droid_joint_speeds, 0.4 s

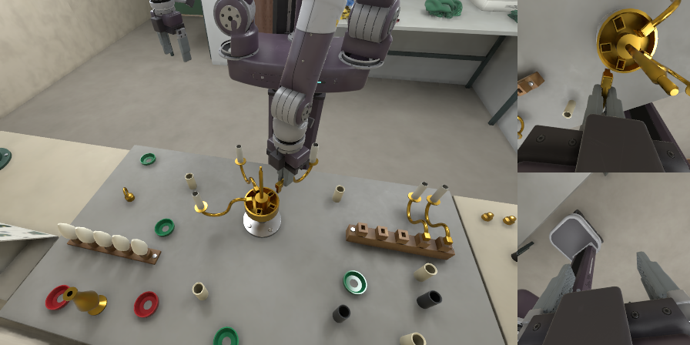R joints 88 -15 30 129 0 36 -60, 68 -407 325, 0 1 -100, -46 -89 -1, 94. L joints -25 35 25 92 -1 27 -11, 425 22 179, 0 1 -100, -59 -81 -1, 9. Torso joints 824. Base. Camera 825 47 670, -63 -15 -76, -21 98 -3

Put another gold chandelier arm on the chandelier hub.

[0.00, 0.00, 0.00, 0.00, 0.00, 0.00, 0.00, 0.00, -0.03, 0.04, 0.00, -0.04, 0.01, 0.00, -0.01, 1.00, 0.000, 0.000, 0.000, 0.000]
